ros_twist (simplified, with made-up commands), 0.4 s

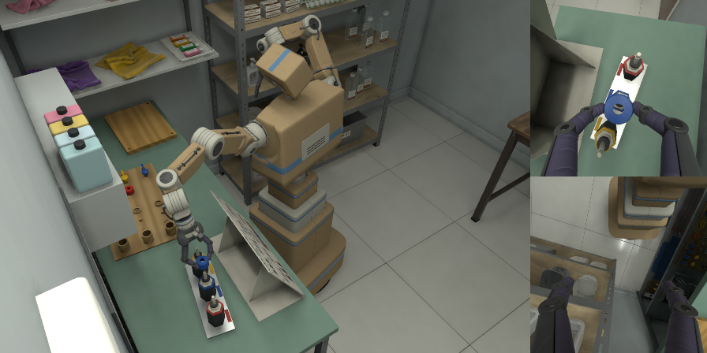R 314 -146 238, 0 0 -100, 0 100 0, 126, tips 0 -74 146, 0 74 147. L -216 739 202, -39 1 -92, 4 100 0, 34, tips 0 26 145, 0 -25 146. Base. Camera -976 1237 1400, 50 -53 -68, -73 -68 -1

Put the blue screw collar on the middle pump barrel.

right_twist: {linear: {x: 0.000, y: 0.000, z: 0.000}, angular: {x: 0.00, y: 0.00, z: 0.00}}
right_gripper: {position: 0.126}
right_thumb: {thumb_x: 0.000, thumb_y: 0.000, thumb_z: 0.000}
right_index: {index_x: 0.000, index_y: 0.000, index_z: 0.000}
left_twist: {linear: {x: -0.009, y: 0.001, z: -0.028}, angular: {x: 0.01, y: 0.00, z: 0.03}}
left_gripper: {position: 0.019}
left_thumb: {thumb_x: 0.000, thumb_y: 0.000, thumb_z: 0.000}
left_index: {index_x: 0.000, index_y: 0.000, index_z: 0.000}
cmd_vel: {linear: {x: 0.000, y: 0.000}, angular: {z: 0.000}}
